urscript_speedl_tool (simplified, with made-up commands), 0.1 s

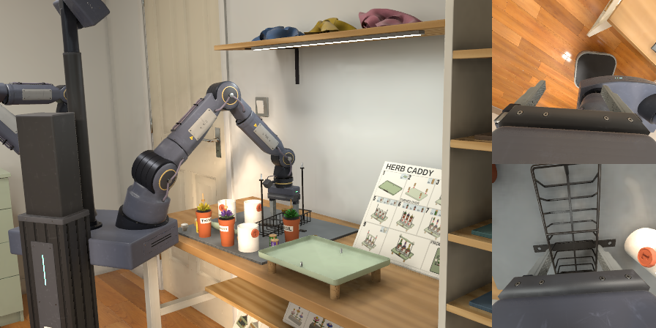R 118 522 1864, 0 100 0, -78 0 62, 83. L -658 276 1954, 0 100 0, 92 0 -40, 110. Base. Camera 564, -1 17 99, 100 4 0

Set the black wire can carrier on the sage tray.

right: speedl(in_tool([-0.004, 0.002, -0.136, 0.00, 0.00, 0.00]), a=5)
right: rq_move(86)
left: speedl(in_tool([0.000, 0.000, 0.000, 0.00, 0.00, 0.00]), a=5)
left: rq_move(0)
set_base([0.000, 0.000, 0.00])
